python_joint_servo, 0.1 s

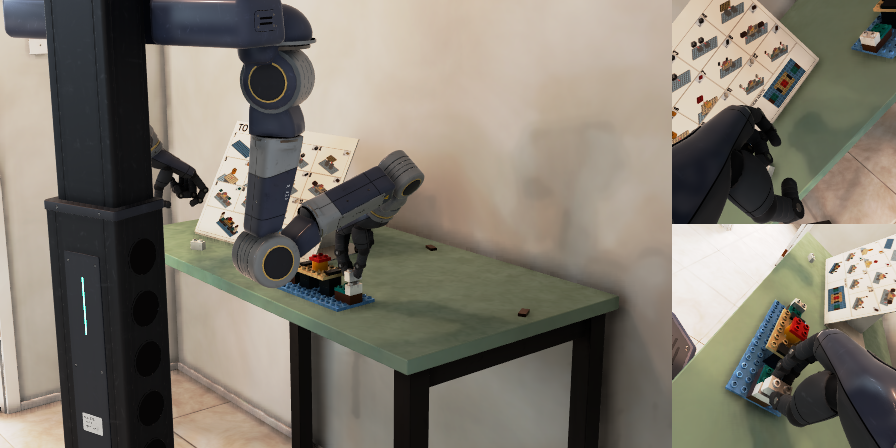R joints 72 -2 -48 109 38 -107 -83, 338 -190 833, 0 2 -100, 32 95 2, 9, tips 15 35 124, 23 59 126, 8 60 125, -10 42 56, -22 42 51. L joints 26 7 11 113 35 -104 -58, 382 289 887, -1 0 -100, -82 57 0, 25, tips 16 -19 106, 17 -75 108, 6 -43 74, -10 -40 66, -22 -39 59. Torso joints 607. Base. Camera -1294 -1235 1413, 81 54 -24, 55 -83 -1
right.servo_j([1.252, -0.034, -0.840, 1.903, 0.672, -1.872, -1.450])
right.gripper.move(0.009)
right.move_thumb(0.015, 0.035, 0.124)
right.move_index(0.023, 0.059, 0.126)
right.move_middle(0.008, 0.060, 0.125)
right.move_ring(-0.010, 0.042, 0.056)
right.move_little(-0.022, 0.042, 0.051)
left.servo_j([0.449, 0.129, 0.189, 1.970, 0.602, -1.820, -1.014])
left.gripper.move(0.025)
left.move_thumb(0.016, -0.019, 0.106)
left.move_index(0.017, -0.075, 0.108)
left.move_middle(0.006, -0.043, 0.074)
left.move_ring(-0.010, -0.040, 0.066)
left.move_little(-0.022, -0.039, 0.059)
torso.move(0.607)
base.move(0.000, 0.000, 0.000)

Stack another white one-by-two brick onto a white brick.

right.servo_j([1.255, -0.028, -0.836, 1.886, 0.687, -1.871, -1.451])
right.gripper.move(0.000)
right.move_thumb(0.020, 0.067, 0.108)
right.move_index(0.021, 0.042, 0.118)
right.move_middle(0.005, 0.044, 0.117)
right.move_ring(-0.011, 0.042, 0.056)
left.move_little(-0.022, -0.039, 0.060)
